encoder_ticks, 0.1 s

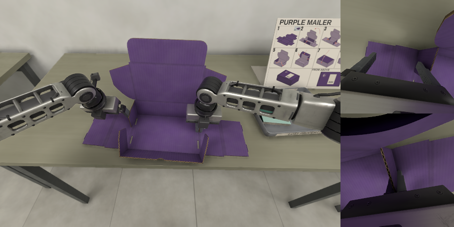R joints 64 28 -87 87 64 -78 66, 463 -110 15, 7 0 -100, -8 -100 0, 3. L joints 50 48 -66 99 50 -70 44, 505 220 53, 37 -7 -93, -10 -99 3, 110. Torso joints 467. Base. Head 0 50. Camera 115 1 516, 65 0 -76, 0 -100 0
2777,2370,1055,3041,2774,1164,2797,3,2619,2590,1295,3176,2616,1256,2551,110,467,0,0,2048,2049,2614

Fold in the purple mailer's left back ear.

2765,2370,1047,3033,2760,1182,2798,0,2617,2539,1278,3213,2537,1207,2638,110,466,0,0,2048,2049,2614
